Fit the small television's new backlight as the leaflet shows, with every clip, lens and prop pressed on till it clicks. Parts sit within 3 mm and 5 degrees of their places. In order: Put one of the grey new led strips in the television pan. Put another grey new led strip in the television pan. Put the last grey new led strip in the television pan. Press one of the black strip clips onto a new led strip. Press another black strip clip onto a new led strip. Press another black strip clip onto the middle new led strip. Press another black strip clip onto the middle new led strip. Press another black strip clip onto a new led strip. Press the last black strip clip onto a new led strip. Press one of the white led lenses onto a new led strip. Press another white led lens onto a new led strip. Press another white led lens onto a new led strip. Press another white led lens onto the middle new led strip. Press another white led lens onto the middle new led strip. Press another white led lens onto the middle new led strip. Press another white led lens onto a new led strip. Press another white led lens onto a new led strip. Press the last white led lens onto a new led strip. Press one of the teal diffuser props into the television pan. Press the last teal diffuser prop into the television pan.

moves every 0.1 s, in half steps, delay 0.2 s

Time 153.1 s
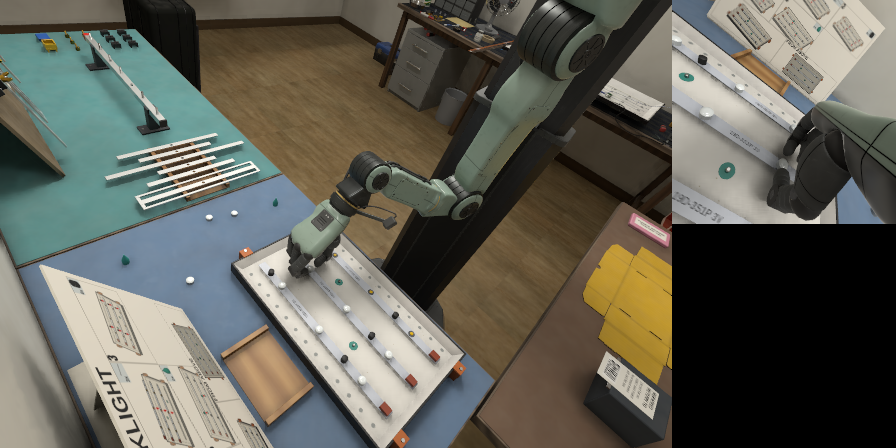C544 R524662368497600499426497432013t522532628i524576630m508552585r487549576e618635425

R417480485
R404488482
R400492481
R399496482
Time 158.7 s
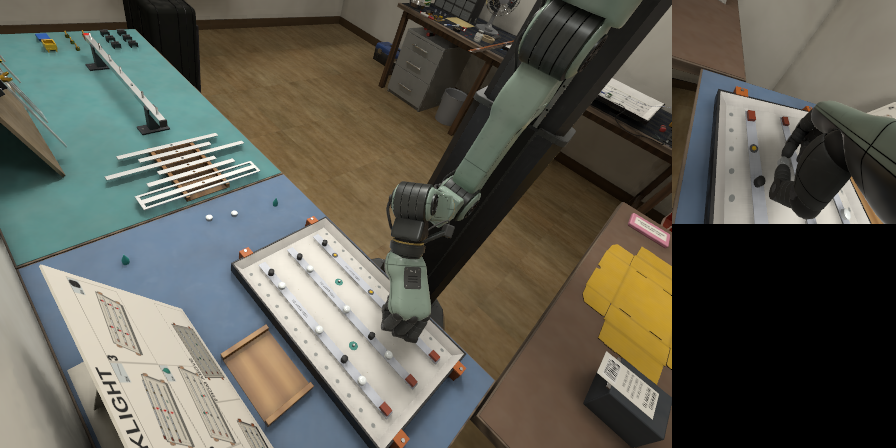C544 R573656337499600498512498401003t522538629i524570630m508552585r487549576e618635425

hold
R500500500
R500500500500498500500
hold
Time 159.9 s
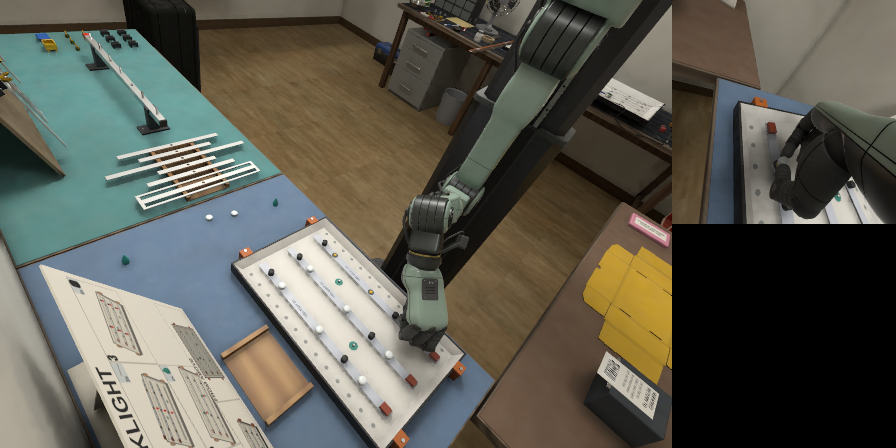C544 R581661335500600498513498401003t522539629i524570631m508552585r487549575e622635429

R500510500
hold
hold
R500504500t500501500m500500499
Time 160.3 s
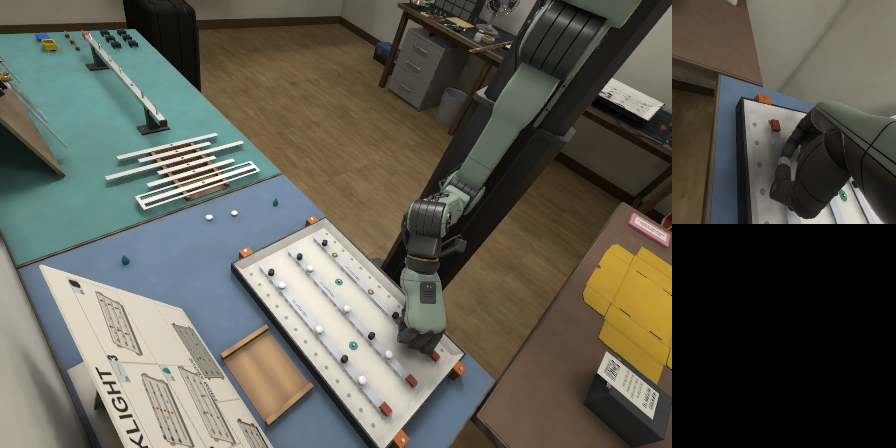C544 R582664335500600497513497401003t522539628i524570630m508552584r487550574e622635430

R500502500i500499500m500500499
R500500500t500499500i500501500m500500501
R500498500m500500501
Rt500499500i500501500
R500498500t500499500i500501500
R500496500t500496501i499503500
R499492502t500495501i499507500m500500501r500500502
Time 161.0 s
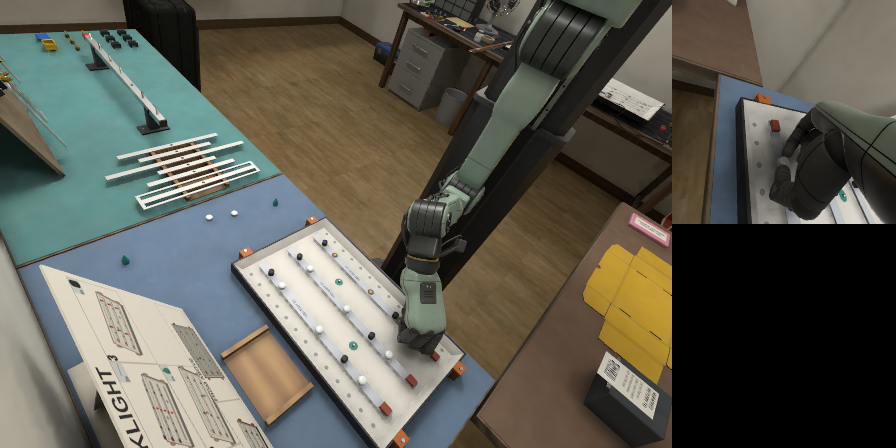C544 R582664335500600498513498401005t522538629i524571631m508552585r487550574e622635430

R497482503t500497500m500500503r500499503
R491474505t500500499r500499504
R466472516500502500500m500500503r500499503
R441474532
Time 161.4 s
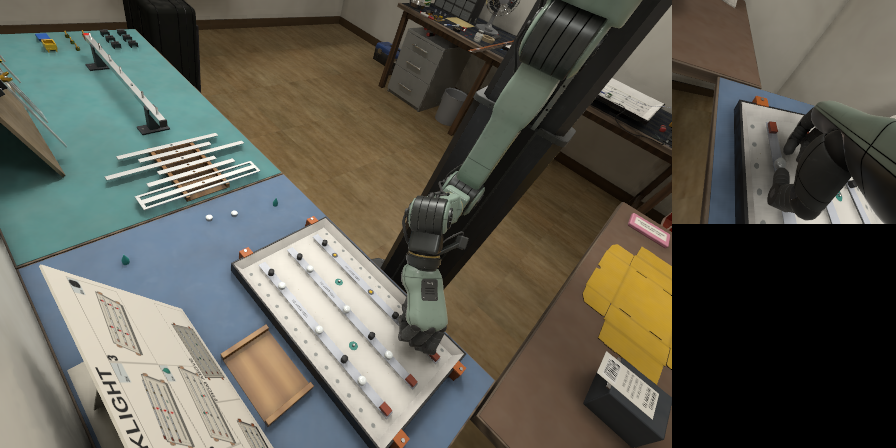C544 R581661336500600497513497401012t522534629i523577631m508552587r487549577e622635430

R420480541500502500500m500500502r500500501
R410488548500504500500
R406494550503504500500
R404498551503504500500
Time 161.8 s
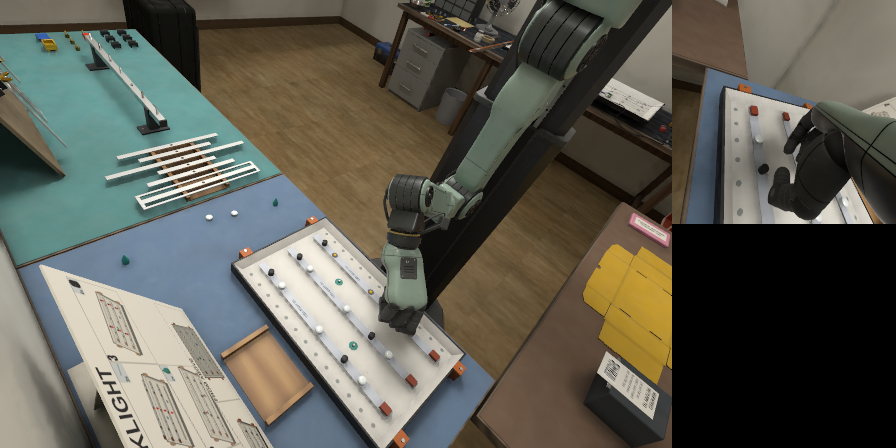C544 R567656343500600496512496401011t522535628i523578631m508552589r487548579e619635425

R403500550502504501500
R403500550502504501500
R404500551502506501500
R404500551
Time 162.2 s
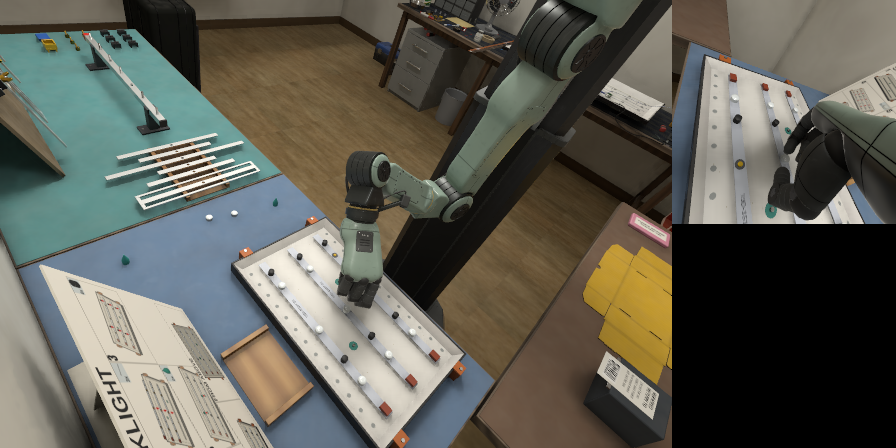C544 R546655354500600496508496400011t522535628i523578631m508552590r487548579e610635420

R404498551503504503500
R403498550503506503500
R403498550
R406500550502504501500
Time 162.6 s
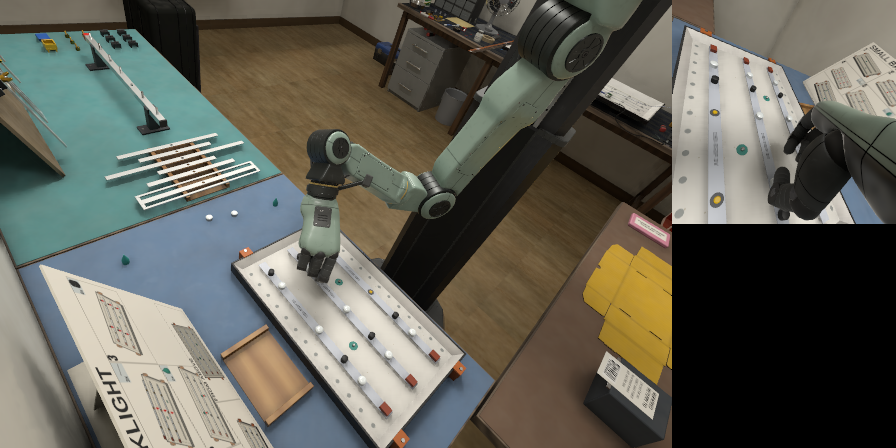C544 R525655366500600497505497400011t522535628i523578631m508552590r487548579e597633418

R406500550502506501500
R404498551502506501500
R404498551502504501500
R404498551502504501500
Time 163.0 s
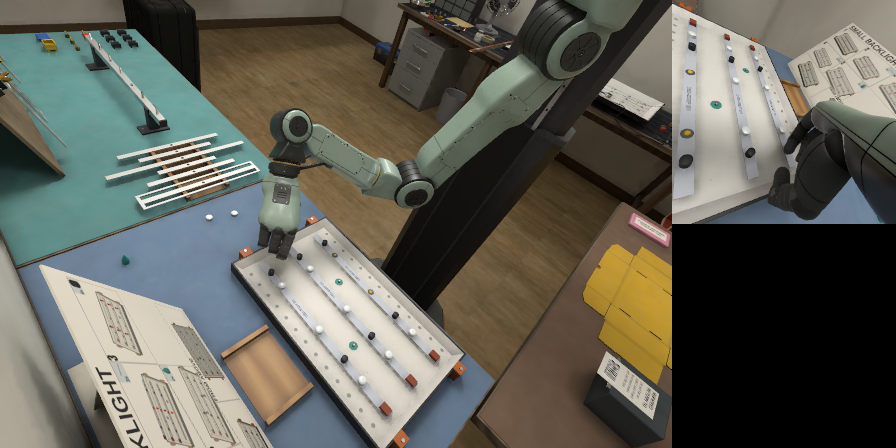C544 R504655377500600497501497400011t522535628i523578631m508552590r487548579e581628419

R406498550500506503500
R406500550500506503500
R407502548
R410504548502504501500
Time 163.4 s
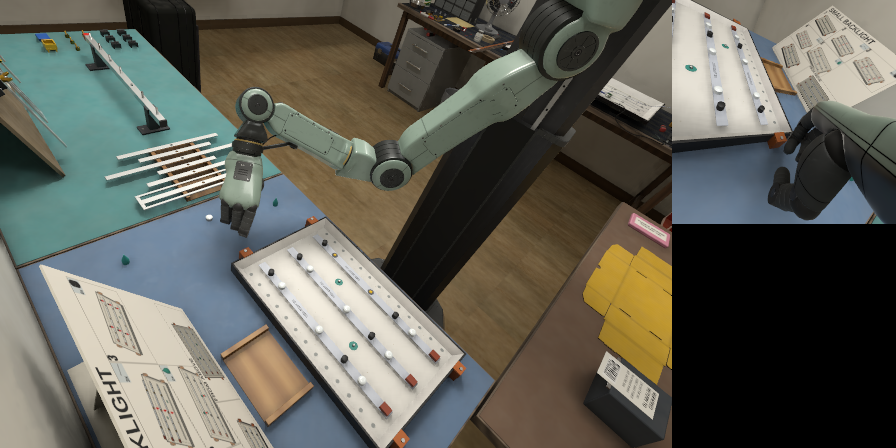C544 R483655388500600497498497400011t522535628i523578631m508552590r487548579e564620423

R420508541
R431514534
R453520523
R474524513
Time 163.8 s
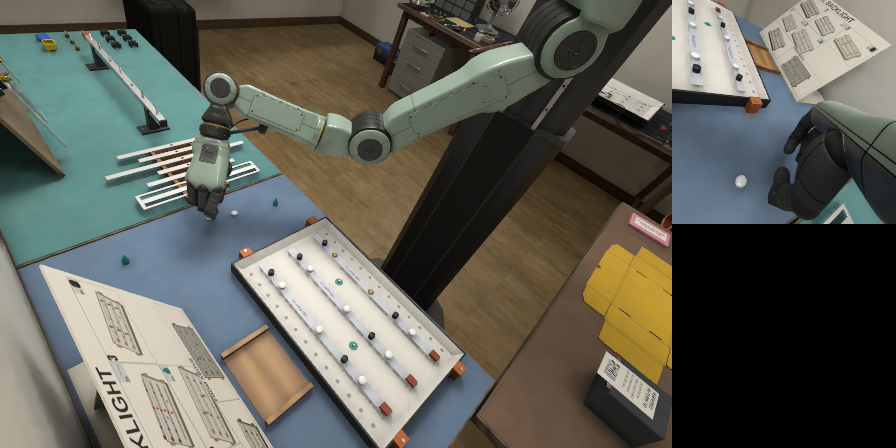C544 R464656398501600497496497400011t522535628i523578631m508552590r487548579e547607427

R492520504
R498510499
hold
hold
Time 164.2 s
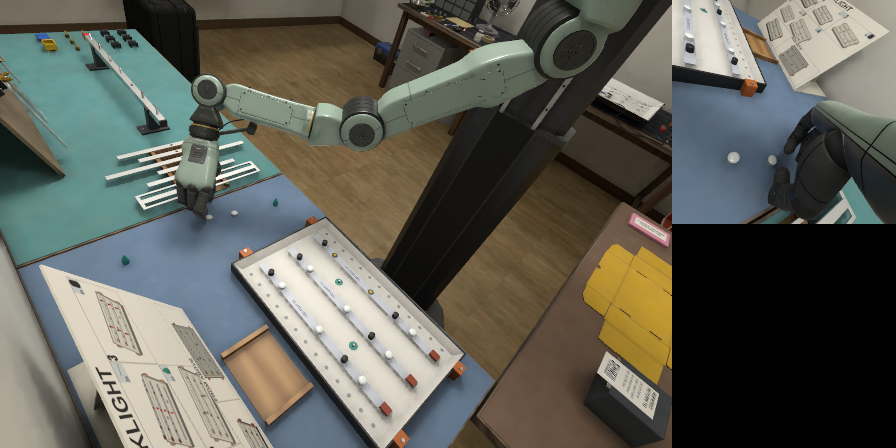C544 R459661401500600497496497400011t522535628i523578631m508552590r487548579e541600429

R501502498
R506510492
R510520485
R510528485
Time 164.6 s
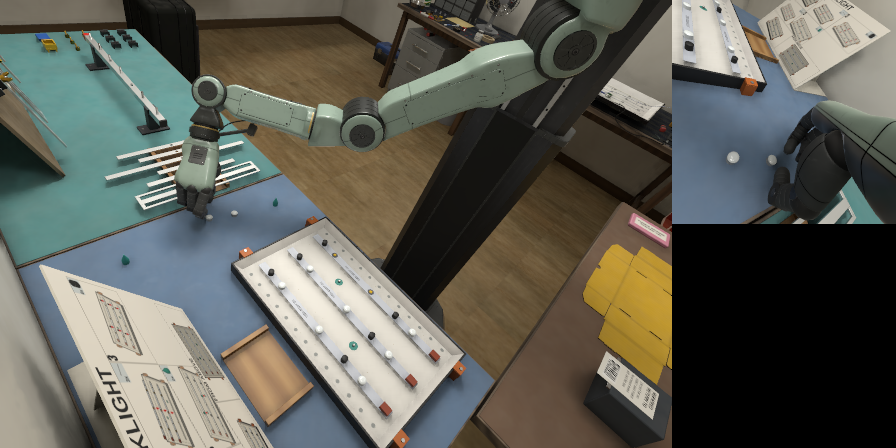C544 R459661401500600497496497400011t522535628i523578631m508552590r487548579e541600429

R508532491t500501500i500498500
R503526497t500505500i500495500
R500516500
R500506500i500495500
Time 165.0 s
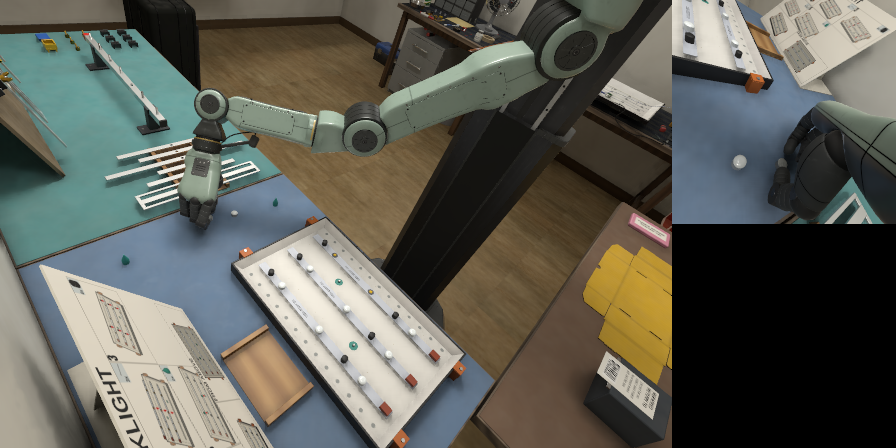C544 R461668398500600498496498400011t522535628i523577631m508552590r487548579e542602427

Ri500495500
Rt500501500
Rt500501500i500495500
R500504503t500499500i500499500
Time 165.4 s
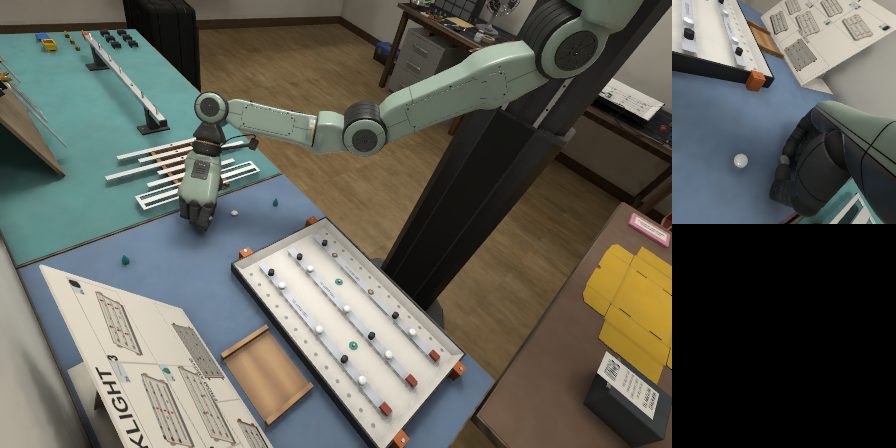C544 R461668398499600497496497400004t522539628i524572631m508552590r487548579e542602427

Ri500499499m500500497r500500498
Rt501501499i501497499r500500497
Rm500500496r500500497
R500502503i500498500m500500497r500501497
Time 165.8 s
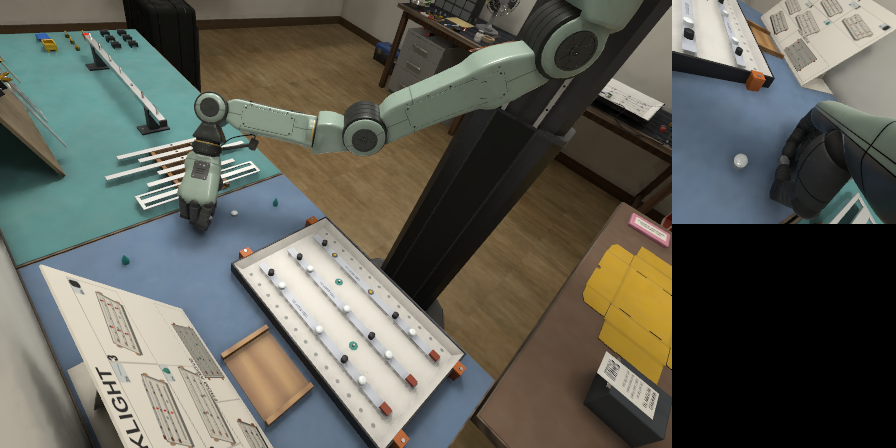C544 R461668398500600497496497400004t522539628i524571630m508552588r487549578e542602427

R502490501t500501500
R506474499
R523464490500498500500
R545460482500496500500r500500501
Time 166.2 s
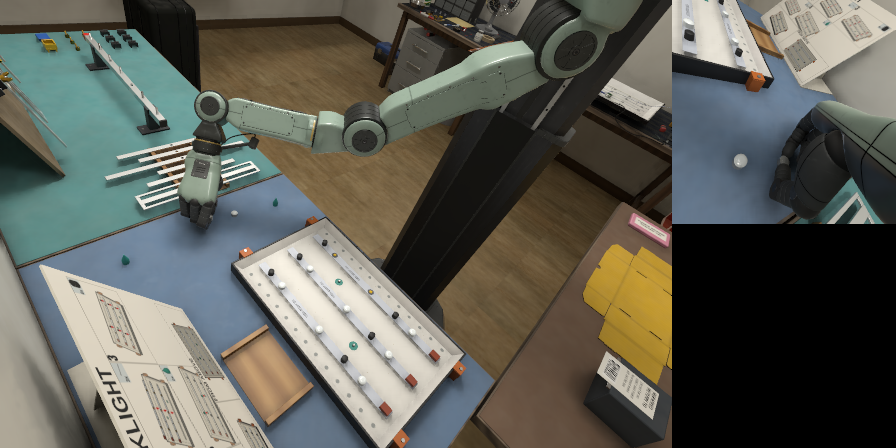C544 R461667398500600497496497400003t522539628i524570631m508552584r487549575e542602427

R567468474500494500500m500500501
R582478466500492500500
R593488462501490498500
R598494461500490497500
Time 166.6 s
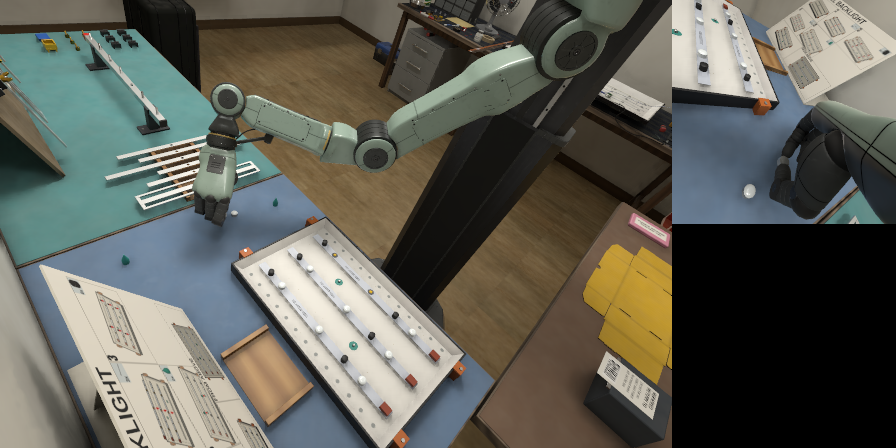C544 R472659394498600498499498400003t522539628i524570631m508552585r487549576e551611426

R601498458500490497500
R602498457500490497500
R604498458500490497500
R602498459500490497500
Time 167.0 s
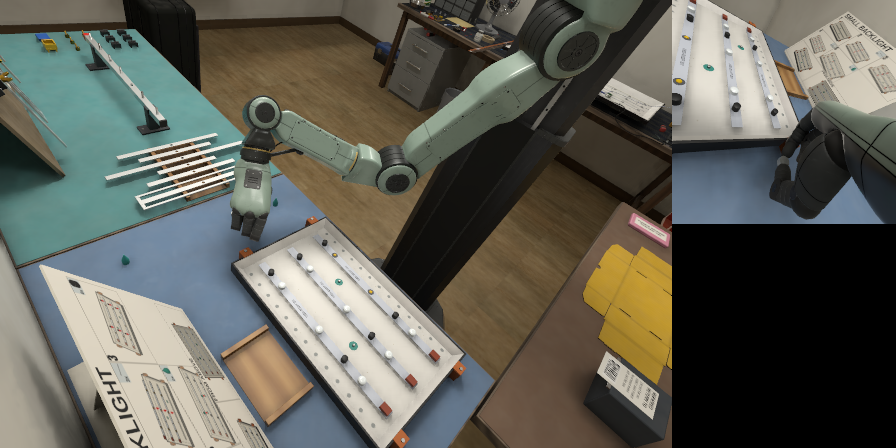C544 R493658385498600498506498400003t522539628i524570631m508552585r487549576e568622422

R602500459500492497500
R601500458498494499500
R601498458
R602498459
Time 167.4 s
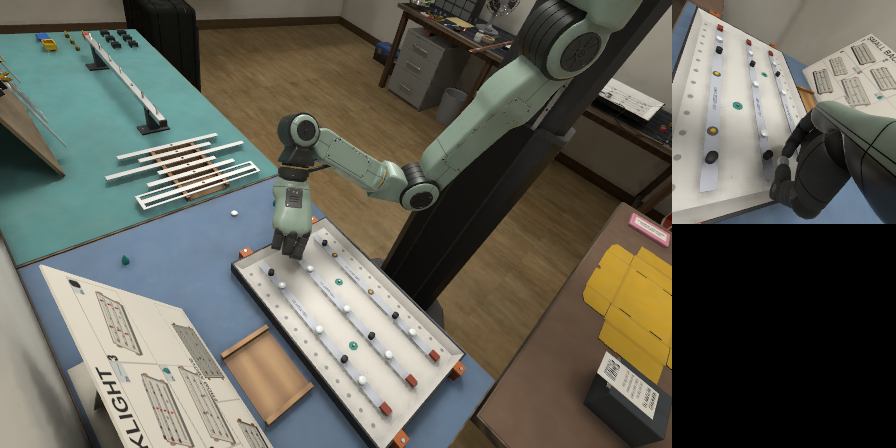C544 R515657376498600498512498401003t522539628i524570631m508552585r487549576e585630420

R602500459
R601500458
R594498460
R587500465
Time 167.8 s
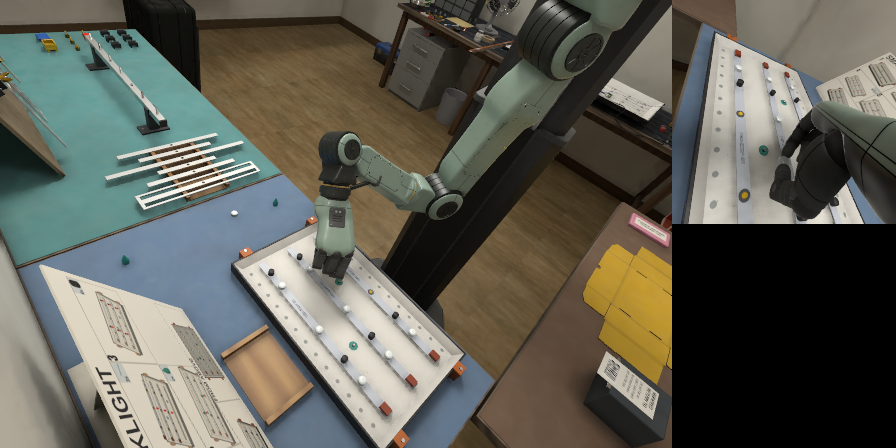C544 R538657367498600498513498401003t522539628i524570631m508552585r487549576e603634420

R568502473
R546504481
R526504490
hold
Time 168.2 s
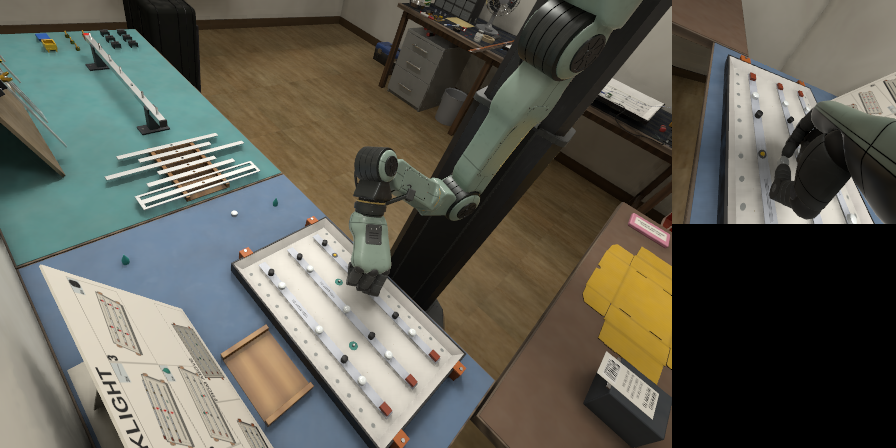C544 R555657360498600498513498401003t522539628i524570631m508552585r487549576e616635424

hold
R498502499500500497500
hold
R500500500
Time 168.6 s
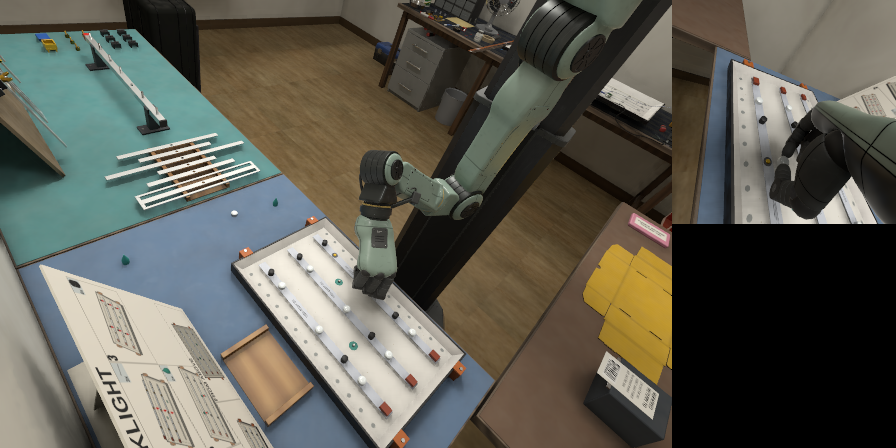C544 R557657359499600498513498401003t522539628i524570631m508552585r487549576e619635425

R506504499
R513512497t500502499m500500499
R515518494r500500499
R514522496
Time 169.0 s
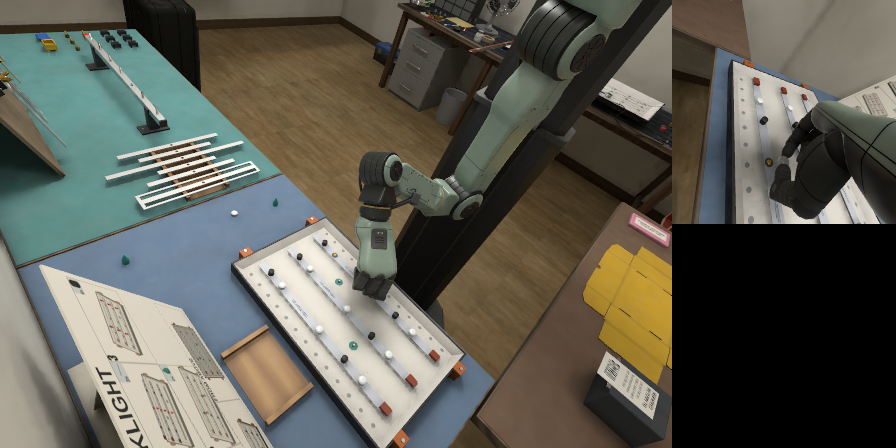C544 R558658359500600498513498401003t522539628i524570631m508552585r487549576e619635425

R507522498
R503518500
R500514500
R500510500
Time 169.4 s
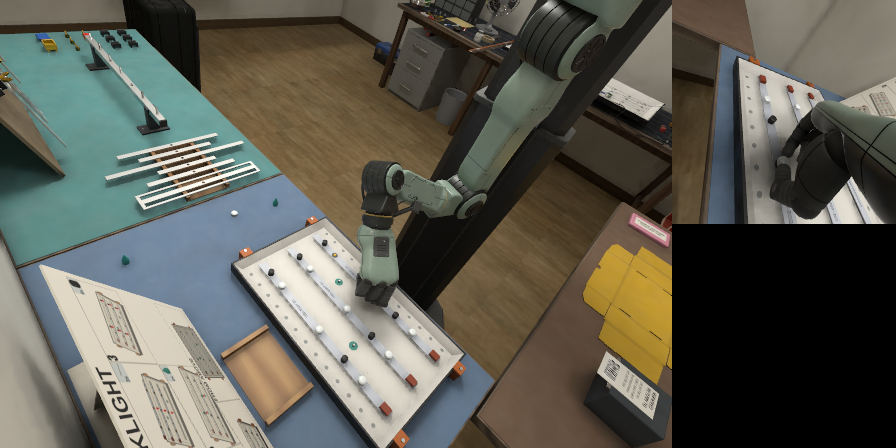C544 R560663358500600498513498401003t522539628i524570631m508552584r487549575e622635427

R500506500
R500506500
hold
hold
R500504500t500501500
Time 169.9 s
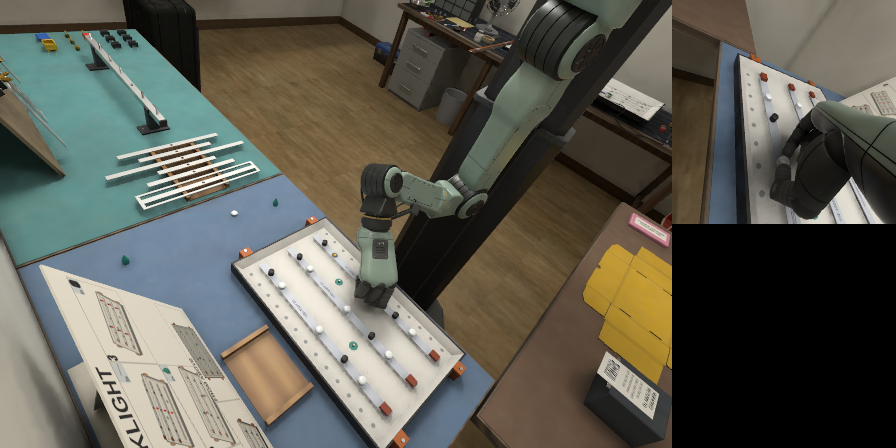C544 R560664358500600498513498401003t522539628i524570630m508552584r487549575e623635427

R500500500t500500501i500499500
Rt500499500i500501500
R500498500
Rt500498500i500502500
R500496500t500498500
R500496500t500496500i499504500
R500494500t500497500i499506500m500500502r500499502
R499484502t500499500m500500504r500499503
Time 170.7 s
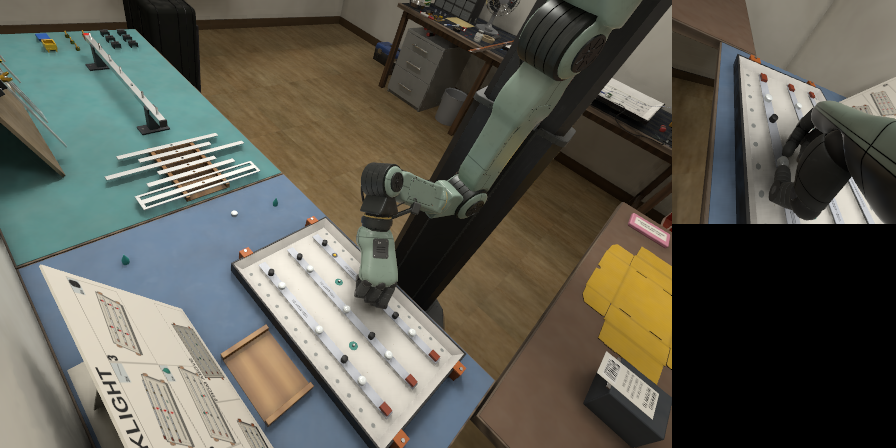C544 R560663358500600498513498401006t522537628i524572630m508552584r487549575e622635427

R492474504r500499504
R468470518m500501503
R444472532500502500500r500500502
R424482544500504500500
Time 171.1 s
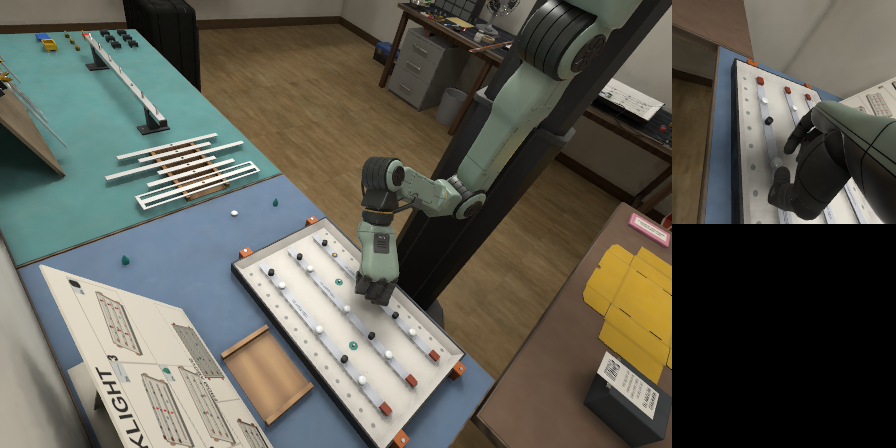C544 R558659359500600498513498401011t522535628i523578630m508552588r487548578e621635426

R413490550500506500500t500500501
R407494551503506500500
R407498551503506500500
R406498553502506501500
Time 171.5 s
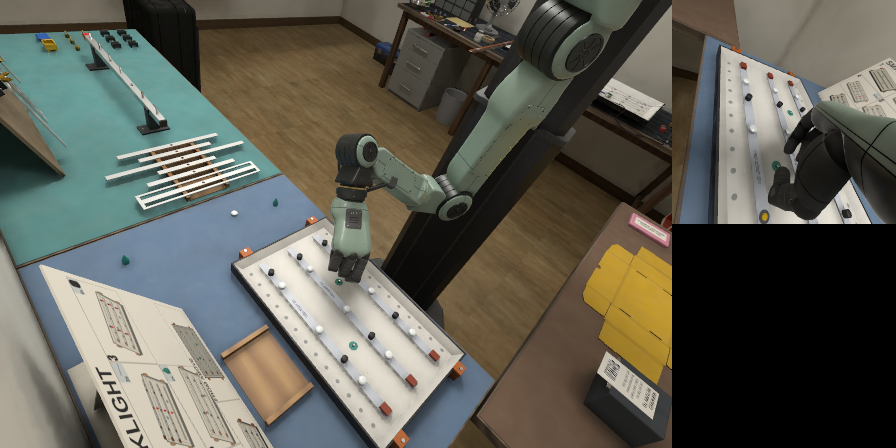C544 R541655369500600496509497401011t522535629i523578630m508553589r487548580e610635422

R408498554502506501500
R409500552502506501500
R407500551502506501500
R407498551502506501500
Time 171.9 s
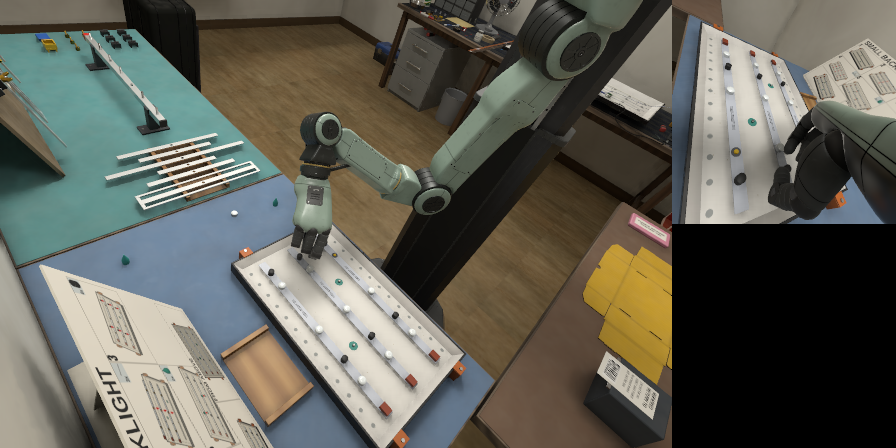C544 R521655380500600497505497400011t522535629i523578630m508553589r487548580e595633421

R407498551502508501500
R407500551502508501500
R409500552502506501500
R409502552500506503500
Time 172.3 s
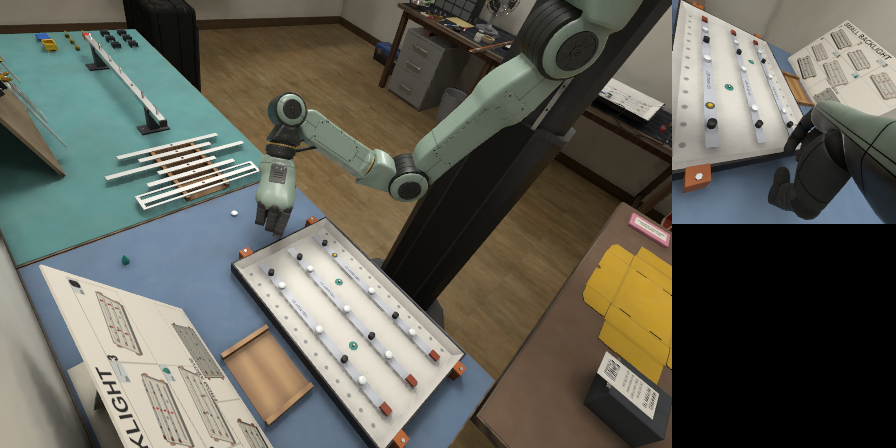C544 R500655392500600497500497400011t522535629i523578630m508553589r487548580e578627424

R410506551500506503500
R418512544
R431516537
R458522523
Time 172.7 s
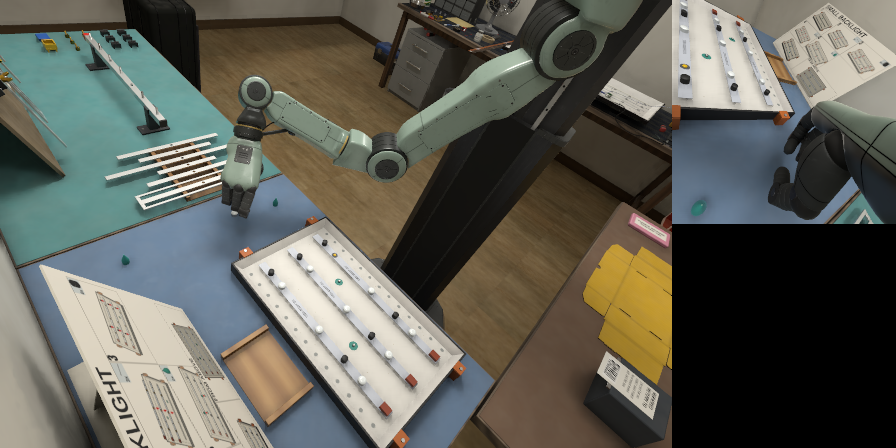C544 R480656403500600497496497400011t522535629i523578630m508553589r487548580e562618429

R481526511
R496518502
hold
R501500498
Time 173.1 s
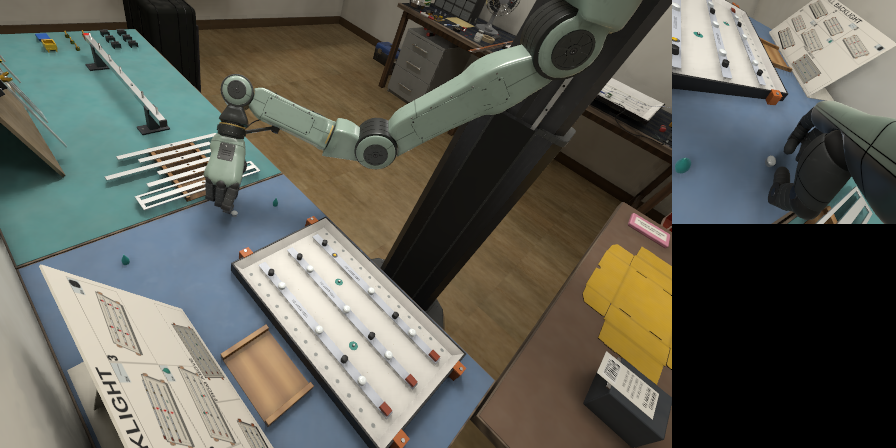C544 R472661408500600497496497400011t522535629i523578630m508553589r487548580e553612431

hold
R501502498
R506510492
R510520485
